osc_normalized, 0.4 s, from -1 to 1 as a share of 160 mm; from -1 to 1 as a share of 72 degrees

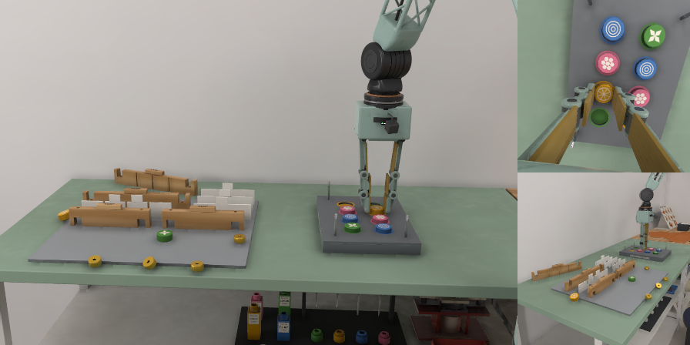R 554 -229 60, 0 0 -100, 79 61 0, 35. Base. Camera -81 958 530, 62 -73 -29, -76 -65 0

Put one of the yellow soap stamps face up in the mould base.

[-0.001, -0.002, -0.025, 0.000, 0.000, 0.000, 0.73, 0.000, 0.000, 0.000]
